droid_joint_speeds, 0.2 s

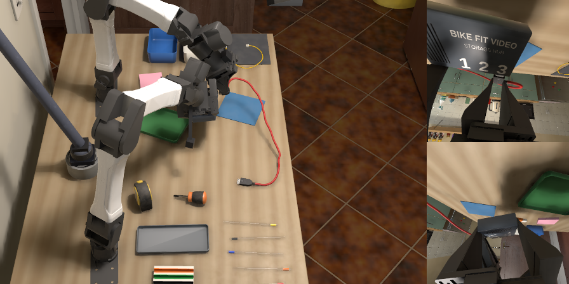R joints 52 18 96 24 82 -30, 354 84 948, 29 60 -74, -96 17 -24, 70. L joints 23 1 108 33 100 9, 424 167 974, 61 -8 -79, 18 98 4, 20. Camera 224 -1204 2232, 8 67 -73, 99 -11 2

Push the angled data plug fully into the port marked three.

[0.00, 0.00, 0.00, 0.00, -0.01, 0.00, 0.21, 0.02, -0.10, 0.15, -0.06, 0.00, 0.02, 0.87]
